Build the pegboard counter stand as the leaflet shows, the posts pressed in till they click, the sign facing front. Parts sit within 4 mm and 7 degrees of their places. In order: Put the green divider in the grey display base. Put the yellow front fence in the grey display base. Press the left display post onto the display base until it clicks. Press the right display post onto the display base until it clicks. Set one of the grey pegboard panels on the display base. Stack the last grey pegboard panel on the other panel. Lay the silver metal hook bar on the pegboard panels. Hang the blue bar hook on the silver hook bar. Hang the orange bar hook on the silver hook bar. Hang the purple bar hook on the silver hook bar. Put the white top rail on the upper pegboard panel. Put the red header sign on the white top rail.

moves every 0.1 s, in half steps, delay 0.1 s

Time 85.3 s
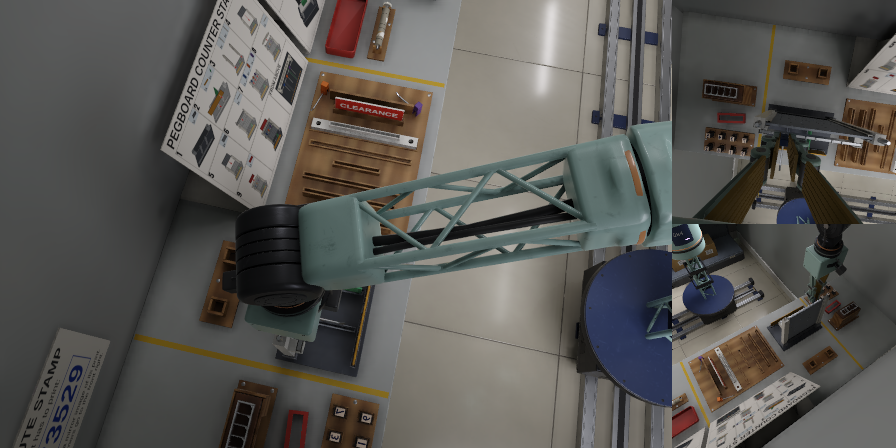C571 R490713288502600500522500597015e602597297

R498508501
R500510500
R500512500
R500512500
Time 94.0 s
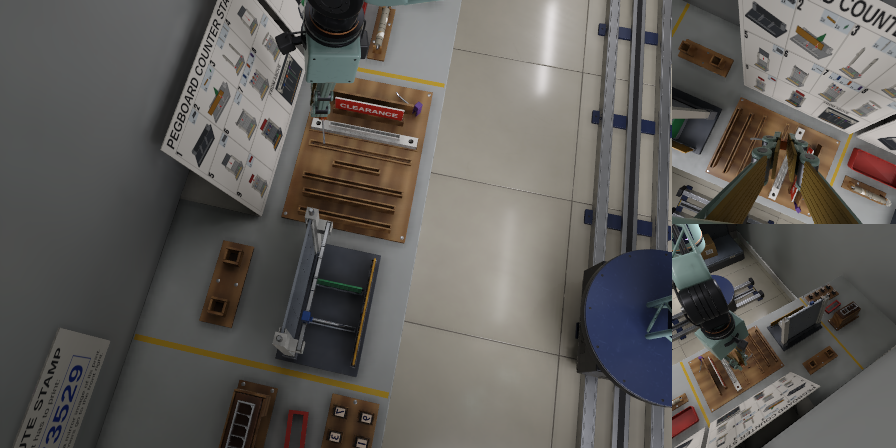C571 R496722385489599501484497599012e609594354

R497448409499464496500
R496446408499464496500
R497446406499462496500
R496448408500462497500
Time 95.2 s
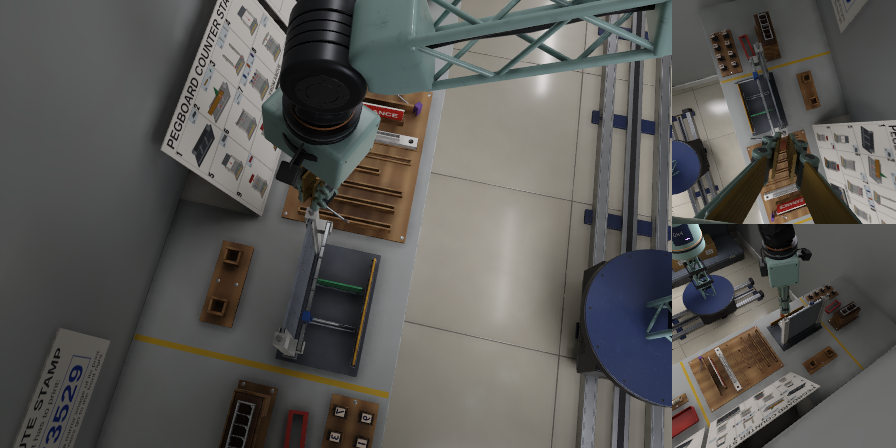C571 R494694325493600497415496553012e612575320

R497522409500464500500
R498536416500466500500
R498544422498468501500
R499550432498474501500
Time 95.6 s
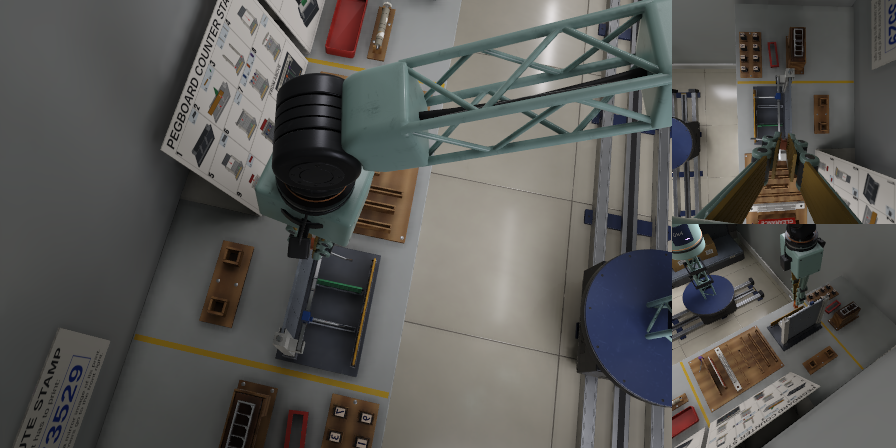C571 R493702306494600497405496530012e610578310

R499550448498480501500
R499546472498488501500
R501538492
R500518500
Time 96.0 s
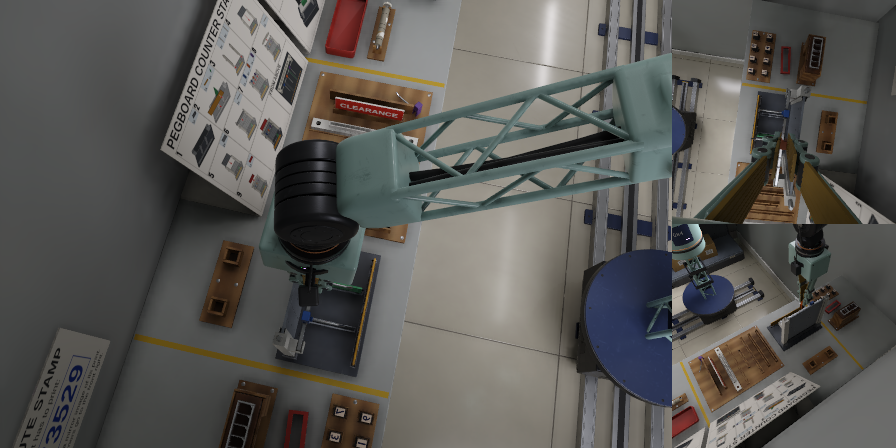C571 R493711301494600496403495522012e608583306

hold
hold
hold
R500502500
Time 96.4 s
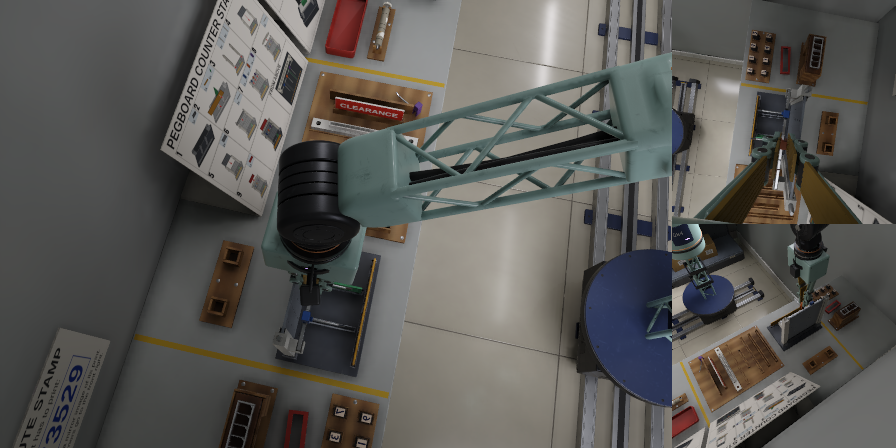C571 R493711301494600496403495523012e608583307

R500504500
R501508502
R501510502
R500512500
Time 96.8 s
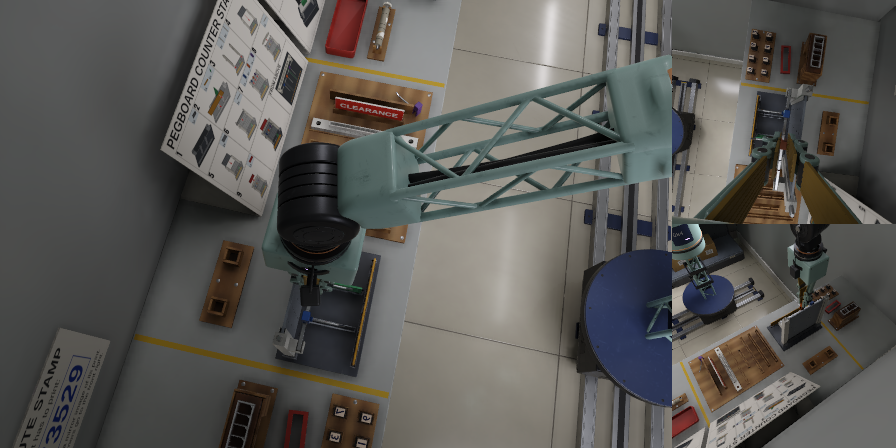C571 R493713301494600496403495523012e608583307

R500510500
R500510500
R500510500
R500512500
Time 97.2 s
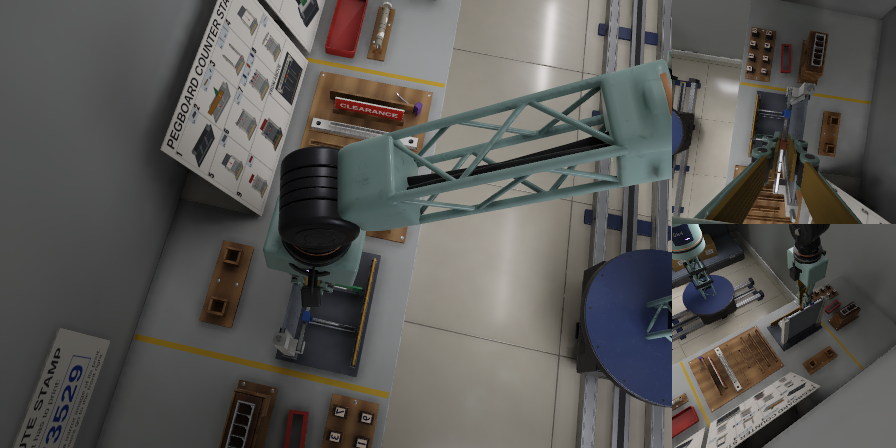C571 R493715301494600496403495523012e607584307

R500512500
R500510500
R500510500
R500510500
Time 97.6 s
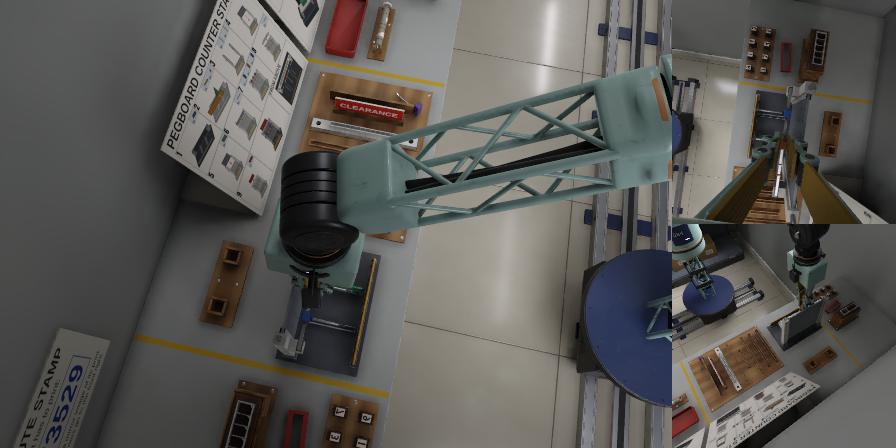C571 R493718301494600496403495523012e606585307

R500510500
R500510500500498500510
R502506499500498500505
hold
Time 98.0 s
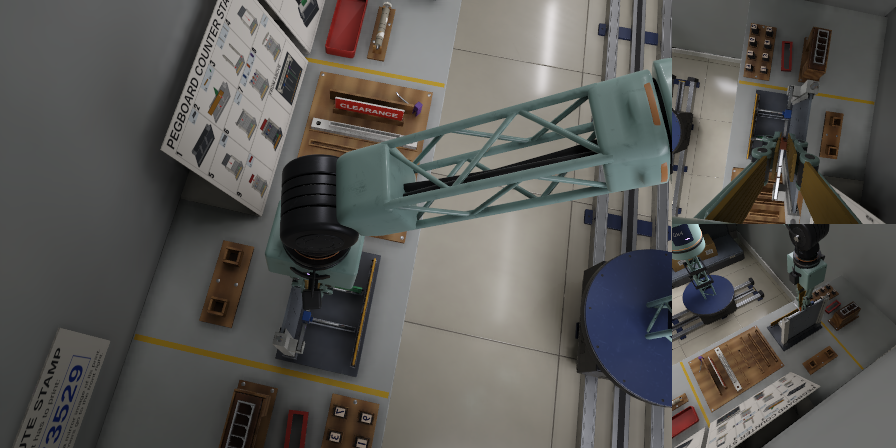C571 R494719301494600496402495522016e606586306

R500502500
hold
hold
hold
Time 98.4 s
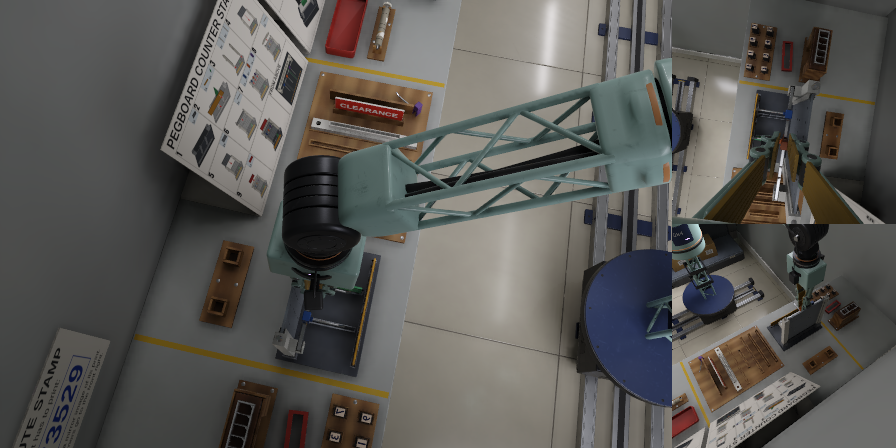C571 R494719301494600496403495522017e606586306

hold
R500484500
R501468502502502499507
R501448504
R504446507
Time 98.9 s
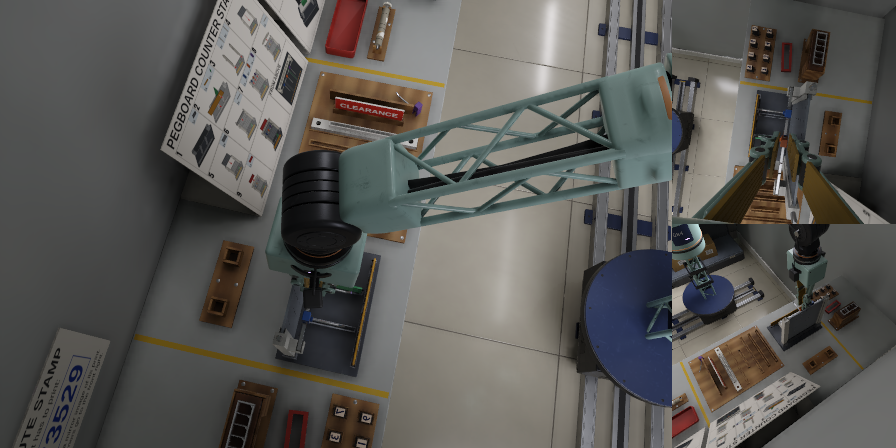C571 R494713302494600497403495523018e608583306

R509458519500502500500
R518476532500504500500
R525494550500506497500
R531504563500508497500
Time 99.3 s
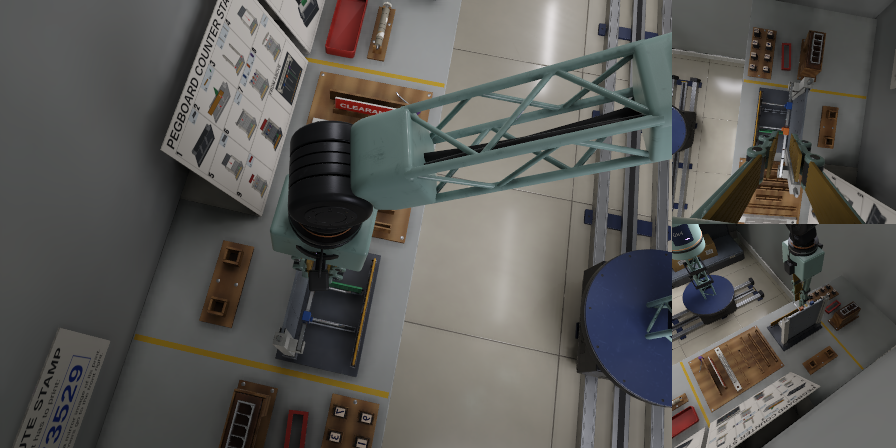C571 R498707310494600497404495526024e611576310

R539518575500510497500
R544528584500512497500
R545532591502514499500
R547536589502514499500
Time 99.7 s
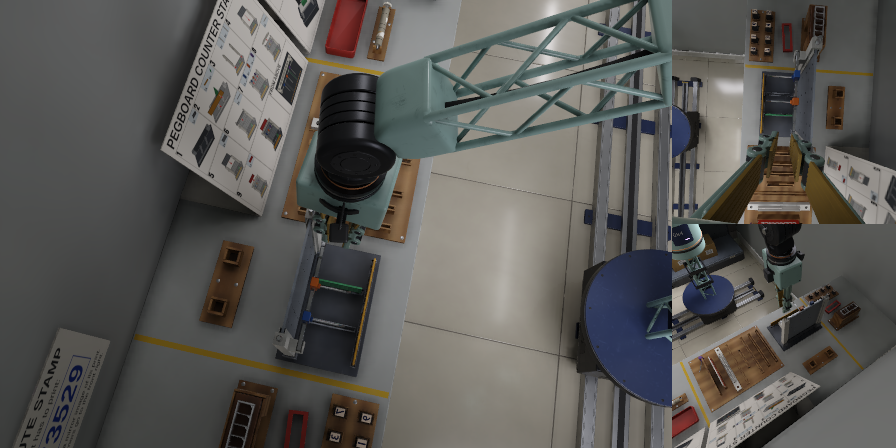C571 R507712326494600497406496534024e615571320

R545538588502512496500
R545538588502512496500
R545538588503512497500
R545538588503512497500
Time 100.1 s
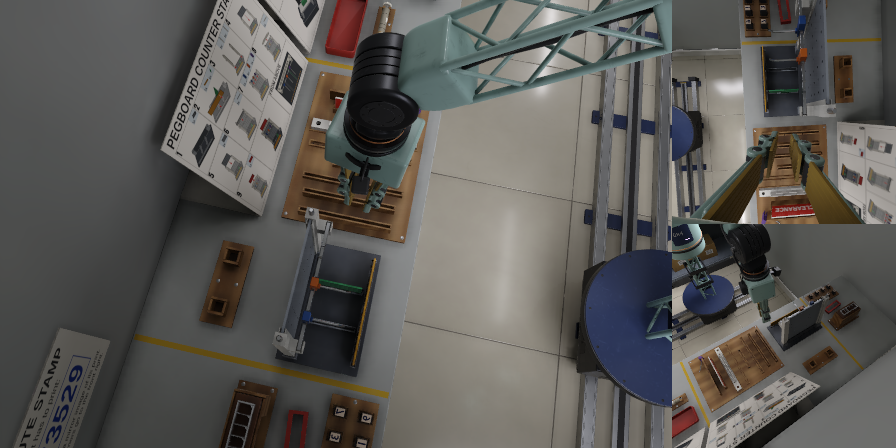C571 R517721346495600498410497542024e617570331

R545538588503512497500
R545540588502512499500
R547538587502512499500
R545538588503512497500
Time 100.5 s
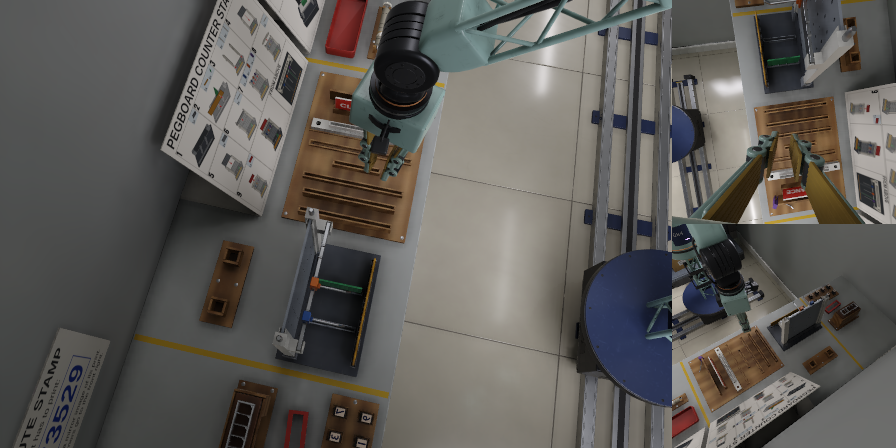C571 R527730365496600498414497551024e619571343

R545540588502512496500
R545540588502512496500
R547540589503512497500
R545540588503512497500
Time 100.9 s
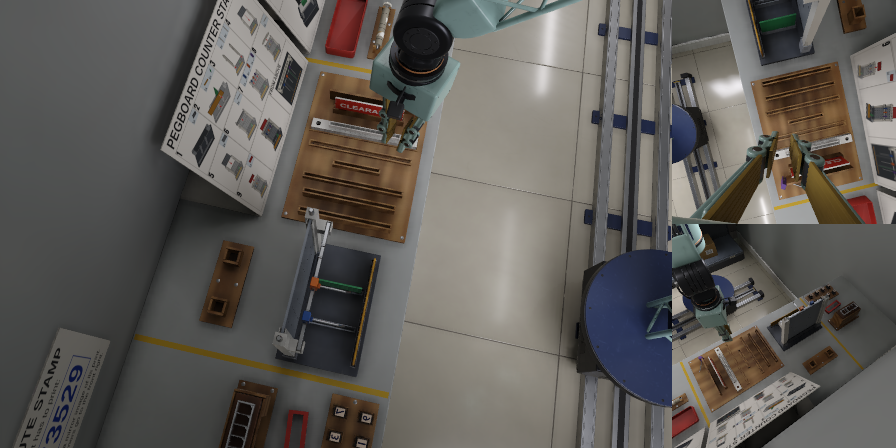C571 R538740387498600499419499559024e621574356

R545538588502512499500
R545540588502512499500
R545540588503512497500
R544542584503512497500
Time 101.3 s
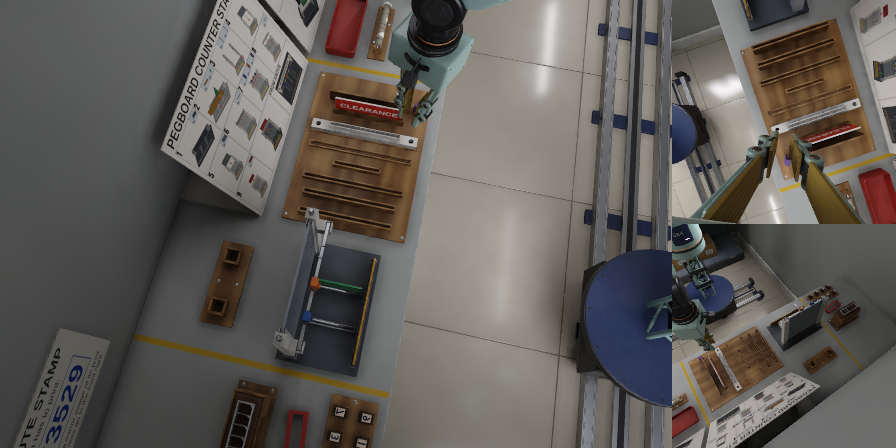C571 R547747404499600499424500566024e623579369

R539544575503512500500
R533542564503510500500
R523536544
R511526522503502497500
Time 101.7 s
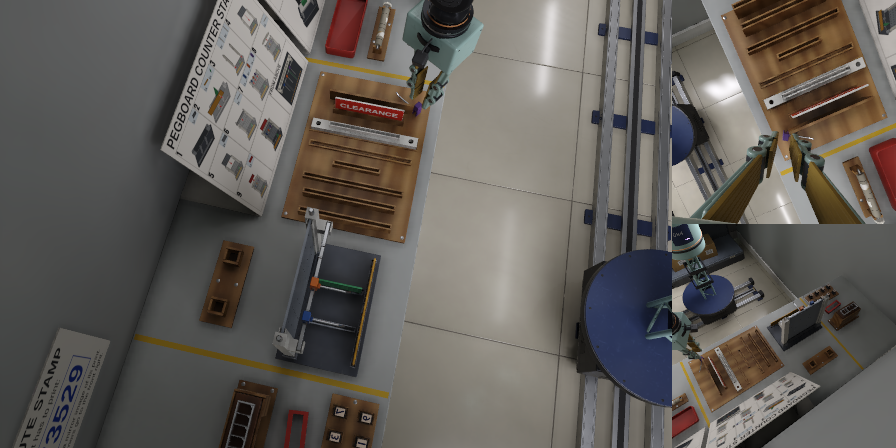C571 R554757418500600499429501571024e625585380

R505514509504502499500
hold
hold
R499498498
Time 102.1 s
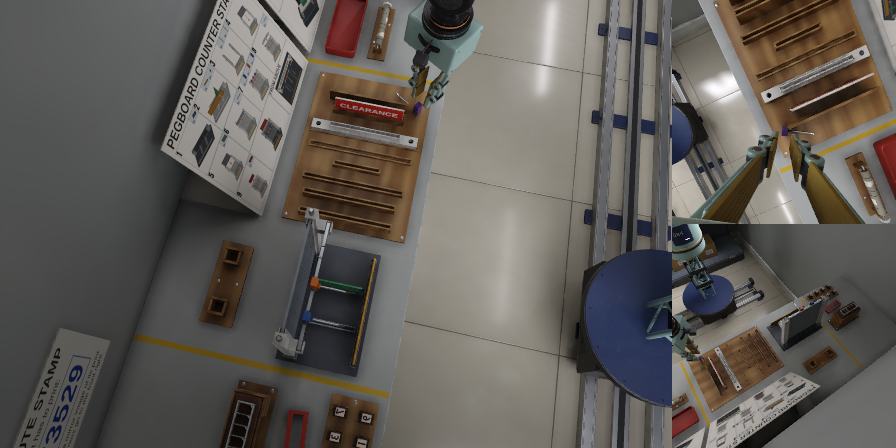C571 R555758419500600500430500571024e624586380

R499500498500500500500
hold
R500506500
R500516500
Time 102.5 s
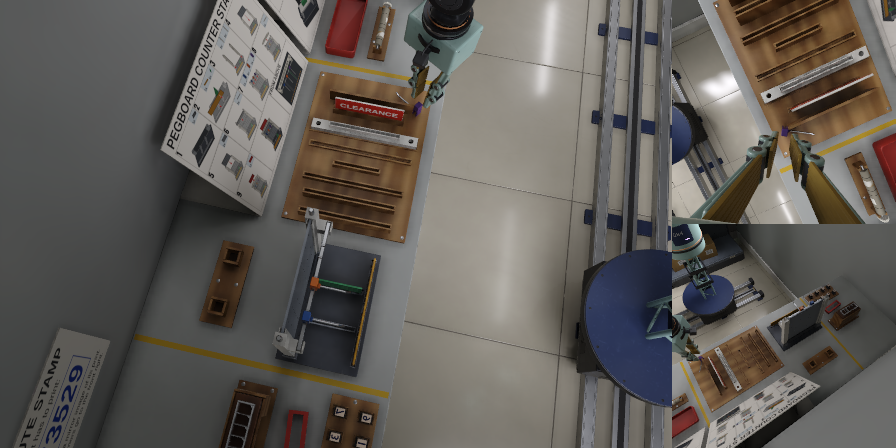C571 R554758418500600500430500571024e624587380

R500524500
R500524500
R500516500
R500508500
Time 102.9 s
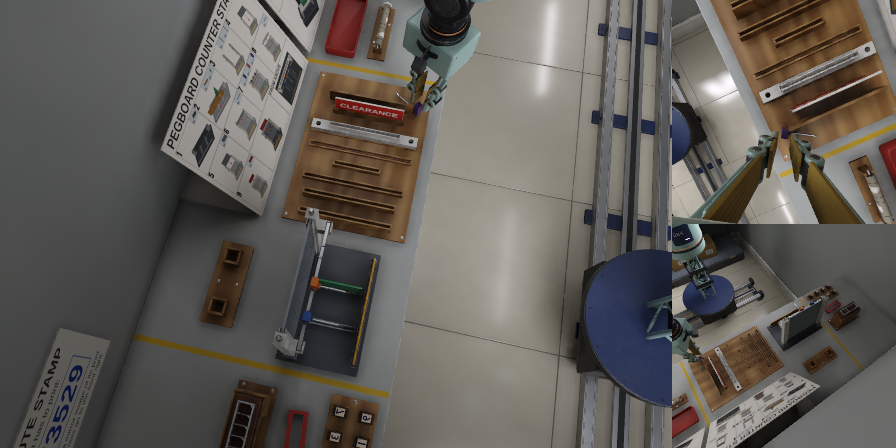C571 R554763419500600500430500571024e623590381

hold
R500500500500500500476
hold
hold
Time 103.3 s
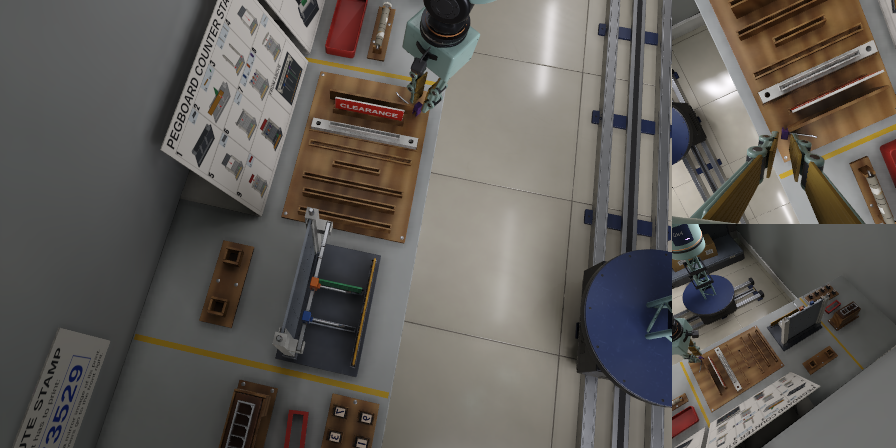C571 R554763419500600500430500571012e623590381

hold
hold
hold
R500484500
R500466500
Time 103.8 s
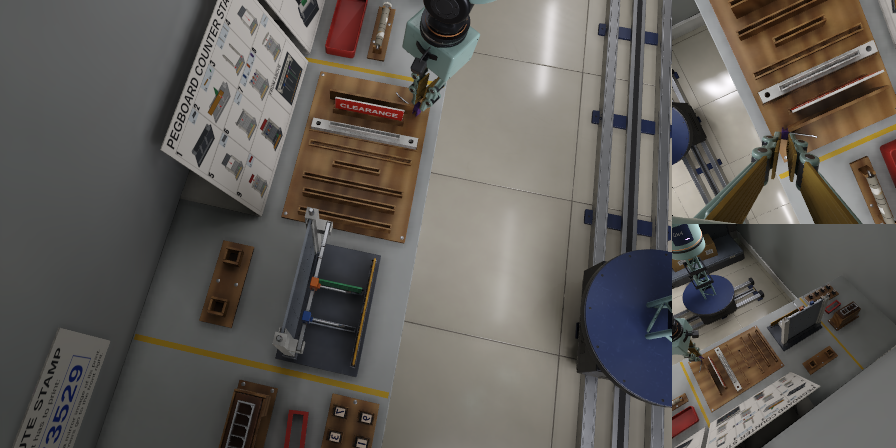C571 R554762419500600500430500571012e623589380

R500442500
R497432497500502500500
R492436485499510498500
R485448474497520497500
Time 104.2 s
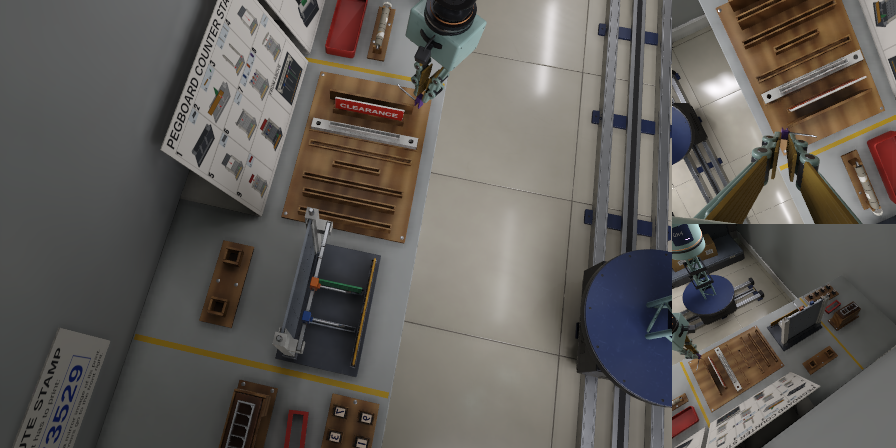C571 R554750418499600501431499572012e627580377

R480460462497526497500
R474462456499530498500
R472468450499534498500
R471474449499536498500
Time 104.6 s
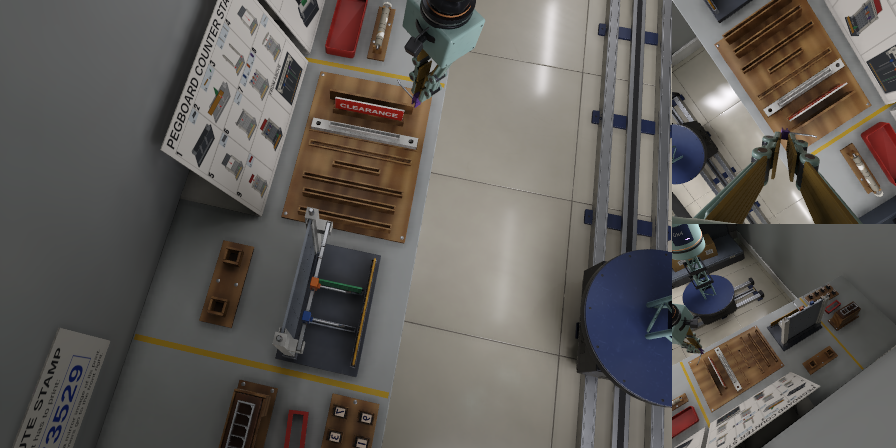C571 R549741408500600500451500587012e626575370

R471476449499536498500
R471476449498536501500
R469476447498536501500
R472476447497536500500
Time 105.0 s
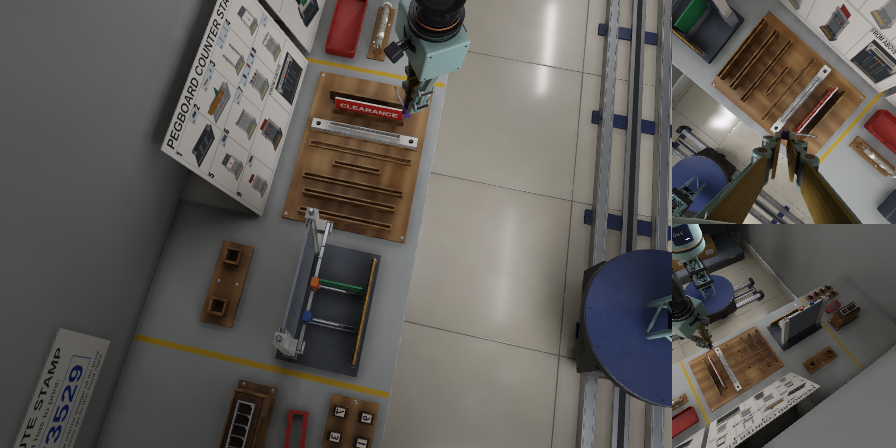C571 R543736398500600500474500596012e624573363

R471476446497536500500
R471478449498536501500
R471476449498538501500
R471476449497538500500
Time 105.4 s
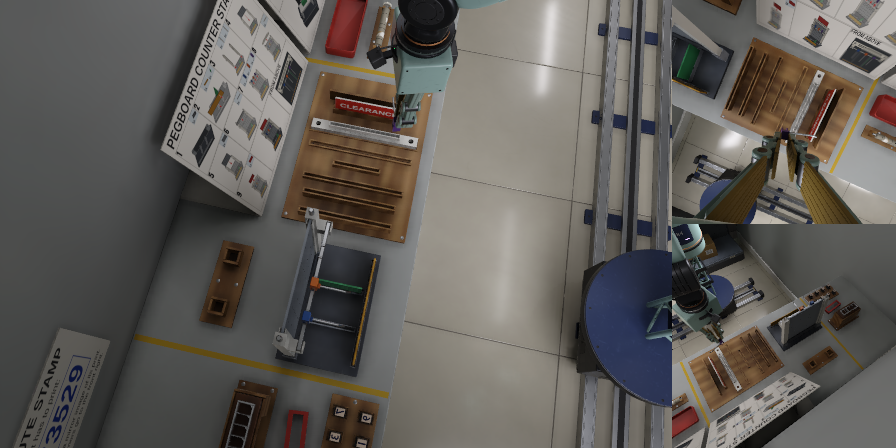C571 R536730385500600499506501600012e622571355

R471476449497536500500
R471476446498536501500
R472476447500536500500
R471474449498536501500
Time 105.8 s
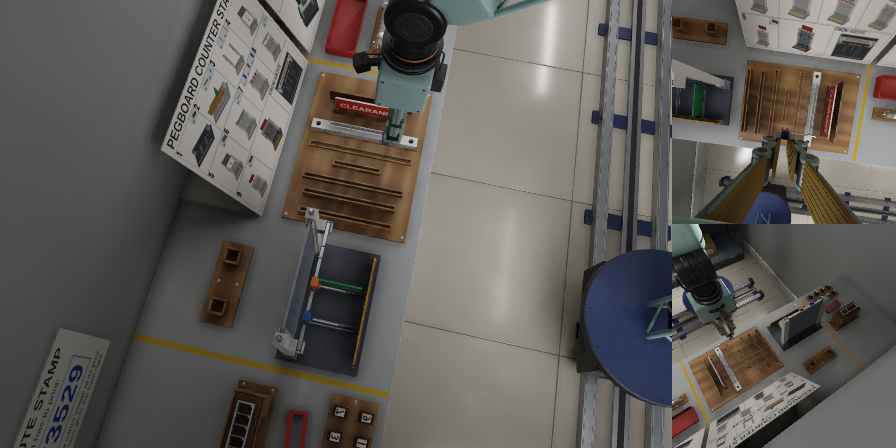C571 R530725375500600499530501595012e621569347

R468476448497536500500
R472476447497536500500
R469478447498536501500
R471476449498536501500
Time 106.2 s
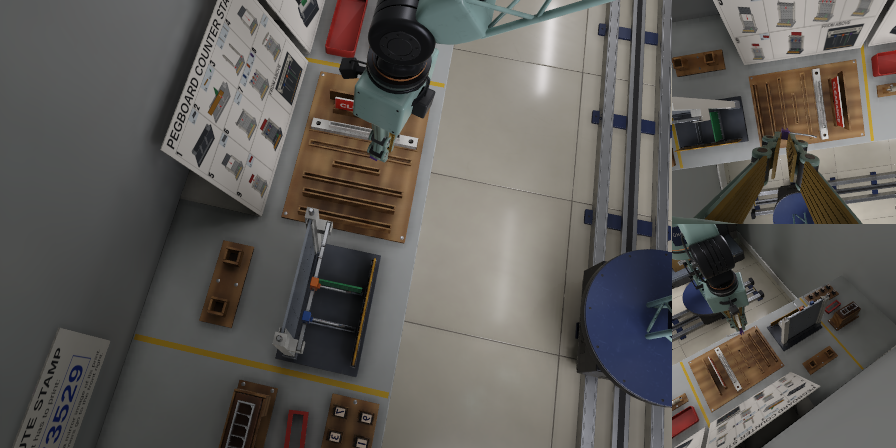C571 R524720363499600499556501583012e619569340

R471476449498536501500
R471476449498536501500
R471476446498536501500
R469476447498538501500
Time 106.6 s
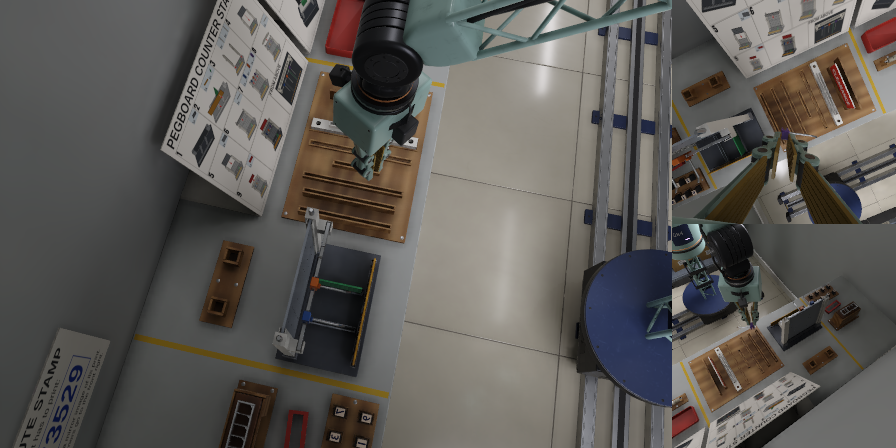C571 R516714350498600499579502561012e618569333

R471476449500538500500
R472478447500536500500
R471476449498536501500
R471476449498536501500
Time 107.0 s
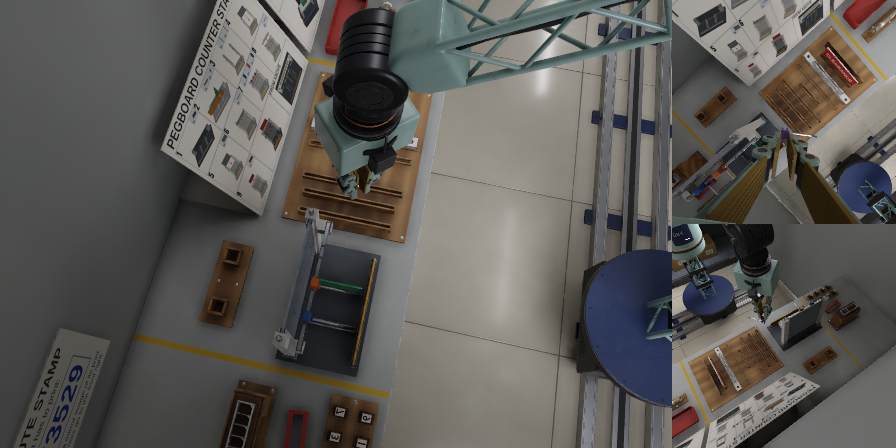C571 R511709340498600500592502539012e616570326

R471478449498536501500
R471480446500536503500
R469486447500536503500
R471490449498536501500
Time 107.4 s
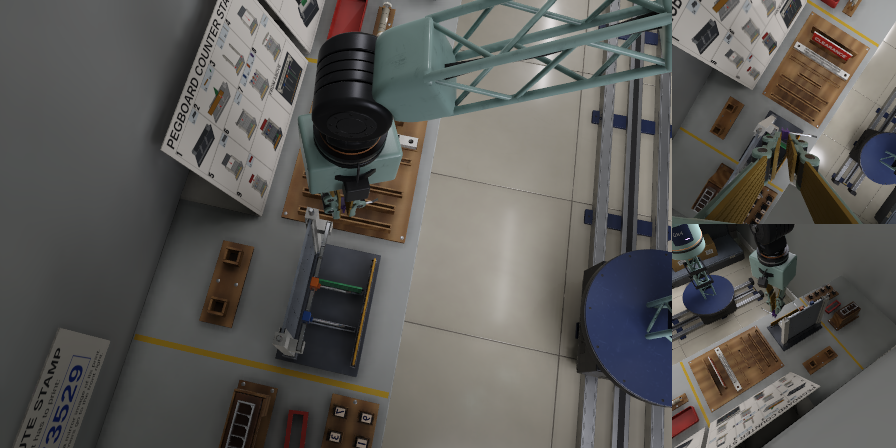C571 R504704329497600500599503512012e614572319

R471502449498536501500
R473508452498534501500
R477518459500528503500
R481528469500520503500
